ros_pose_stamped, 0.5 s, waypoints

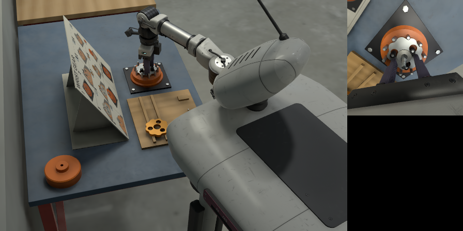R 889 -110 58, 0 0 -100, 70 -72 0, 41. Base. Camera -440 595 1208, 62 -38 -68, -51 -86 2
pose: {position: {x: 0.8892, y: -0.1097, z: 0.0579}, orientation: {x: -0.926, y: -0.377, z: -0.002, w: 0.001}}
gripper: {position: 0.0405}
base: {forward: 0.0000, left: 0.0000, turn_left: 0.000}

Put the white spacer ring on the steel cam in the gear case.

pose: {position: {x: 0.8891, y: -0.1092, z: 0.0915}, orientation: {x: -0.926, y: -0.377, z: -0.001, w: 0.002}}
gripper: {position: 0.0407}
